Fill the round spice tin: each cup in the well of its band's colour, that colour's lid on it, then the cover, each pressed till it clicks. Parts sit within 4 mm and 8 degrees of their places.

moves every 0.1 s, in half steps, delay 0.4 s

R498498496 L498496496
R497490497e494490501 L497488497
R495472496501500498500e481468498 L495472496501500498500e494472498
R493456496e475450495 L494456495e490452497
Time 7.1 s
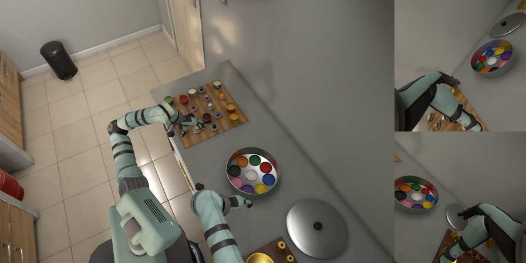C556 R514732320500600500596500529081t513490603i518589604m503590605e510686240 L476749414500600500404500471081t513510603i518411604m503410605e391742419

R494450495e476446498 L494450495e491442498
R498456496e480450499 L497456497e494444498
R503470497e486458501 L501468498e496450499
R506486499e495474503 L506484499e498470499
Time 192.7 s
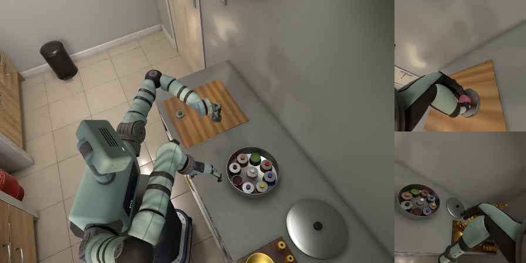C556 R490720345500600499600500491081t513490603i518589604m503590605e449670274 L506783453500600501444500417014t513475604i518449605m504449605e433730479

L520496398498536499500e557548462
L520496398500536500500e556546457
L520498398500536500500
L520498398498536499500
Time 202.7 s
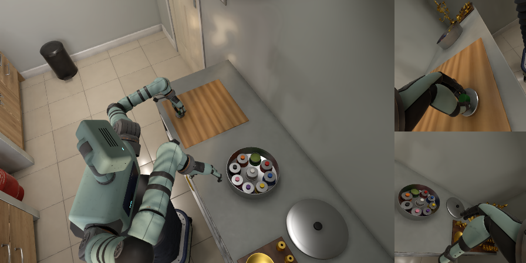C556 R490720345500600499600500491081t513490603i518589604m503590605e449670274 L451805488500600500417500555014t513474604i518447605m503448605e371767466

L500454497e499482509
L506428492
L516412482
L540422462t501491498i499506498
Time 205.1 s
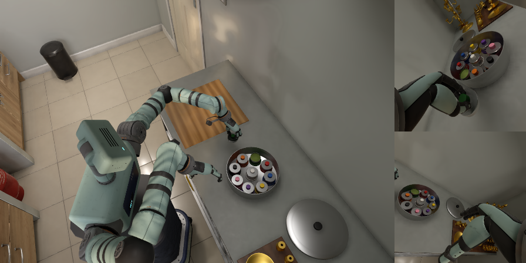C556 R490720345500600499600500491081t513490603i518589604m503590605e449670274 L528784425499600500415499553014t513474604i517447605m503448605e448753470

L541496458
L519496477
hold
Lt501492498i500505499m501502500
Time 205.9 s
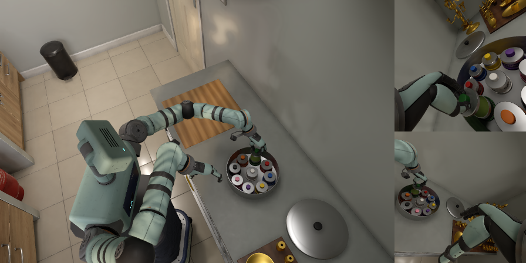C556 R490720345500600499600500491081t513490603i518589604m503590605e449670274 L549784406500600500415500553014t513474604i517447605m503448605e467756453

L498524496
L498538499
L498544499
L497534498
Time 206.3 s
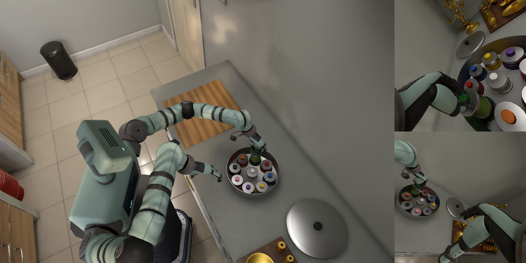C556 R490720345500600499600500491081t513490603i518589604m503590605e449670274 L550785406500600500415500553014t513475604i518447605m504448606e467756453

L497522498
L497512498
L497508498
L497508498
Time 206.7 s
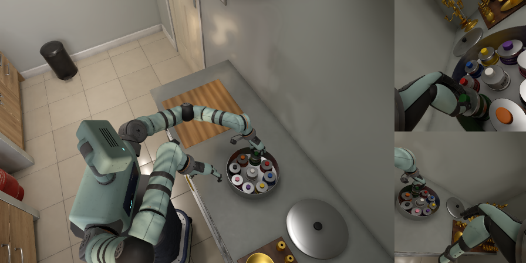C556 R490720345500600499600500491081t513490603i518589604m503590605e449670274 L550794406500600500415500553014t513475604i518447605m503448606e466761452

L498510499
L498514499
L498522499t500489497i499506498
L498528499t501487496i499507498
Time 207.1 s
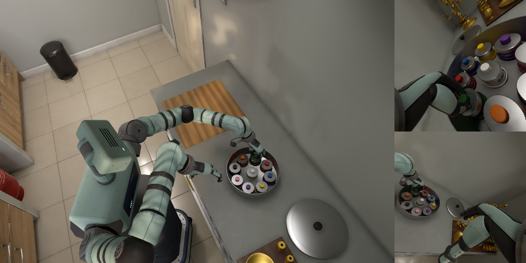C556 R490720345500600499600500491081t513490603i518589604m503590605e449670274 L550797406500600500415500553014t513475604i518448605m503449605e465762451

L500534500m500504498
L501534498
L500534500
hold
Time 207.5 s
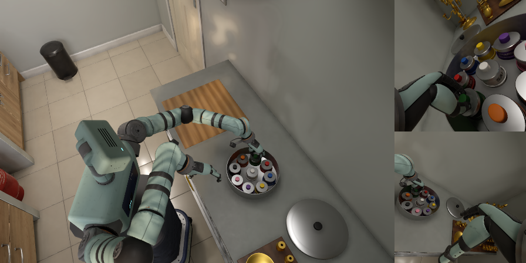C556 R489720345500600500600500491081t513490603i518589604m503590605e449670274 L549798406501600500415501553014t513475604i517448605m503449605e466763451

hold
L500524500t501490498i500505499m500502499
L500514500t500497500i500502500m500501500
L500508500t500501500i500499500m500499500
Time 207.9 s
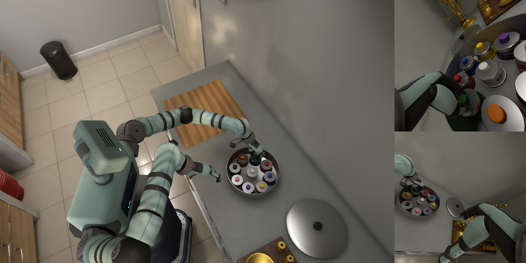C556 R489720345500600500600500491081t513490603i518589604m503590605e450670274 L549798405501600500415501553014t512475604i517448604m503449604e466763450

L500502500t500501500i500498500
L497500500t500502500i500497500m500497500
L497498500t500502500i500497500m500497500
L497496500t499504500i500495500m500496500
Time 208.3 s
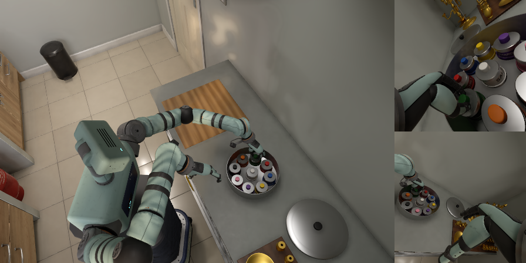C556 R490720345500600500600500491081t513490603i518589604m503590605e449670274 L550798405500600500415500553015t513476604i517449605m503449605e466763450

L496492499t499504500
L496480499i500498500
L497462498t500501500i500499500m500496500
L497442498i500499501
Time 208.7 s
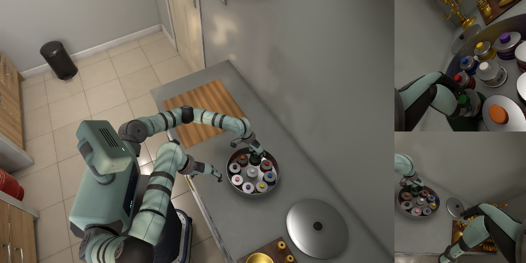C556 R490720345500600499600500491081t513490603i518589604m503590605e449670274 L550798405500600500415500553020t513478604i517446604m503446604e466762451

L498428499t500500501i500498501m500497501
L498436499
L498452499
L497474498m501500500
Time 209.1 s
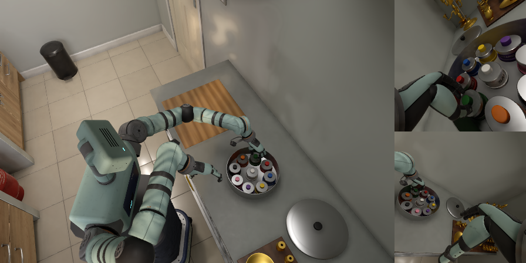C556 R490720345500600499600500491081t513490603i518589604m503590605e449670274 L550790406500600500415500553027t512481604i517442605m503442604e467759452

L497492498
hold
hold
B501498500
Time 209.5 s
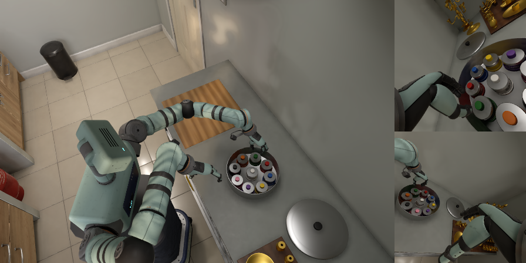C556 R490720345500600499600500491081t513490603i518589604m503590605e449670274 L550780406500600500415500553028t512481605i517441605m503440605e468754453

B506490500
B512480500
B517470500
B522461500
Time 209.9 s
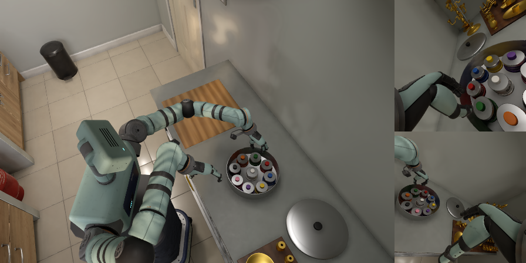C556 R490720345500600499600500491081t513490603i518589604m503590605e449670274 L550780406500600500415500553028t512481605i517441605m504440605e468754453

B526454500
B529450499
B530447499
L498496503 B531446500
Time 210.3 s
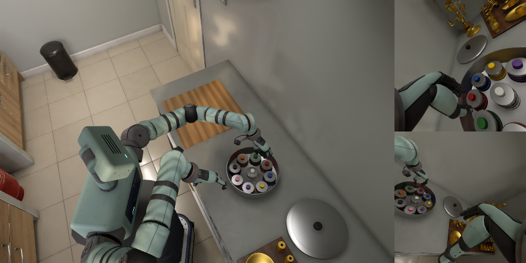C556 R496720332500600499600500491081t513490603i518589604m503590605e455670260 L556781392500600500415500553028t512481605i517441605m504440605e475754439

B531446500
B529449500
B525455500
B521462499
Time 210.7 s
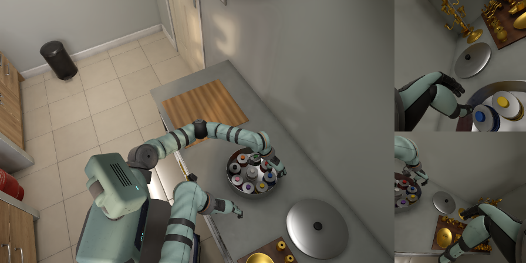C556 R507720307500600499600500491081t513490603i518589604m503590605e466670236 L567780367500600500415500553028t512481605i517441605m504440605e486754415

B517471499
B511481500
B505491500
hold
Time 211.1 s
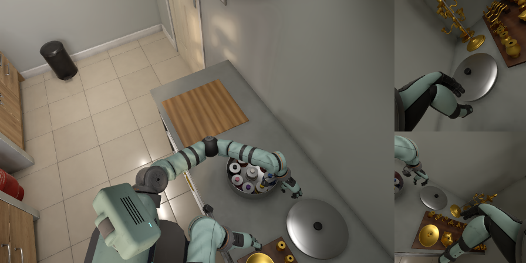C556 R517720284500600500600500491081t513490603i518589604m503590605e476670215 L577780345500600501415500553028t512481605i517441605m504440605e495754393

hold
hold
hold
hold
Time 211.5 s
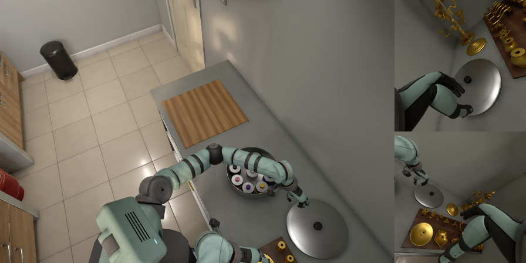C556 R519720279500600500600500491081t513490603i518589604m503590605e478670209 L579780340500600500415500553028t512481605i517441605m504440605e498754388

hold
hold
hold
L506504492500496500500t501503500i501496500m500497500
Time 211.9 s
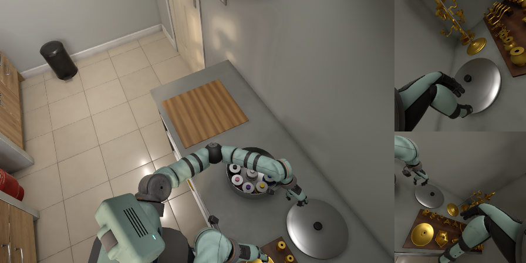C556 R520720280500600500600500491081t513490603i518589604m503590605e478670209 L579780340500600500415500553028t512481605i517441605m504440605e498754388

L518512481500490500500t501509500i501491500m500491500
L536512467500482500500t500510500i500490500m500490500
L550508455501474498500
L556506449501470498500
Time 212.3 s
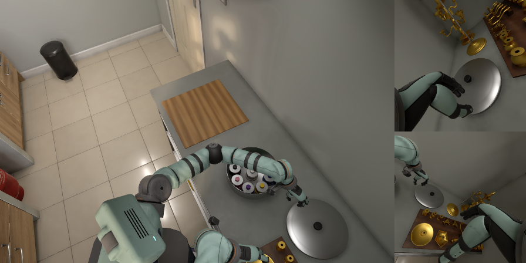C556 R519720280500600499600500491081t513490603i518589604m503590605e478670209 L581782339500600500414500551031t513482605i518439605m504439605e498754387

L559508449501468498500i500499500
L558516451500468497500
L553522454500472497500
L540520465501478498500
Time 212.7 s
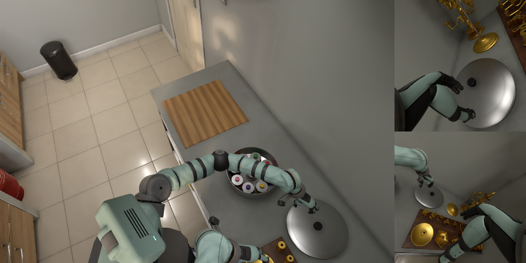C556 R520720280500600499600500491081t513490603i518589604m503590605e478670209 L591784331499600500407499536048t512491605i517430605m504430605e506754375

L525516476501484498500
L509508487
L501498496
hold
